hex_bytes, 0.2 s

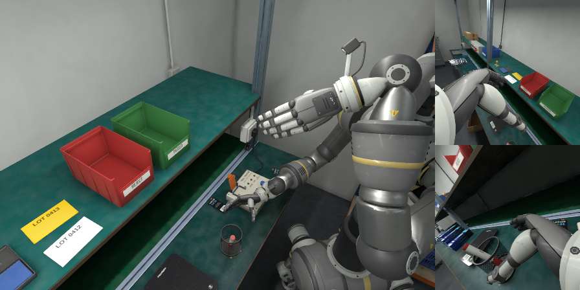R 89 894 650, -39 31 -86, -91 0 41, 81, tips 12 -18 99, 18 97 100, 3 98 101, -10 98 98, -23 96 80. L 128 302 471, -46 65 61, 80 0 60, 81, tips 13 10 103, 18 -89 104, 3 -89 105, -11 -90 102, -24 -88 86. Camera 1006, 0 64 77, 100 -1 0

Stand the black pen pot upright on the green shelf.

7D78058C4800800800000800800800800800800800800800800800800800800800800800800800800800000800800800800800800800800800800800800800800800
